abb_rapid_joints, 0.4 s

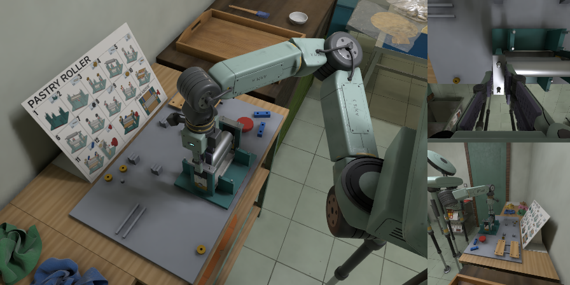R joints 65 112 -71 120 -61 94 60, 601 9 163, 0 0 -100, 0 -100 0, 19. Torso joints 620. Camera 345 428 845, 29 -56 -77, -88 -47 0
MoveAbsJ [65.3,111.9,-70.6,120.2,-61.3,94.3,60.0], vmax, fine, tool0;
g_MoveTo 19.4;
Set_torso [619.9];

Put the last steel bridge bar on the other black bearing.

g_MoveTo 34.4;
